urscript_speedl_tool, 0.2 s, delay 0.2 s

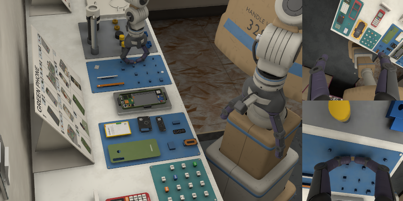R -1 1096 1357, 0 100 0, 93 0 38, 6, tips 0 -12 130, 0 11 131. L 259 679 619, 0 100 0, -69 0 72, 126, tips 0 75 146, 0 -74 147. Base. Camera 1096, 4 69 72, 100 -6 0

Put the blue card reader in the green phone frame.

speedl(in_tool([-0.052, -0.024, -0.066, 0.00, 0.00, 0.00]), a=5) # right
rq_move(255) # right
set_thumb([0.000, 0.000, 0.000]) # right
set_index([0.000, 0.000, 0.000]) # right
speedl(in_tool([-0.001, -0.002, 0.000, 0.00, 0.00, 0.00]), a=5) # left
rq_move(0) # left
set_thumb([0.000, 0.000, 0.000]) # left
set_index([0.000, 0.000, 0.000]) # left
set_base([0.000, 0.000, 0.00])
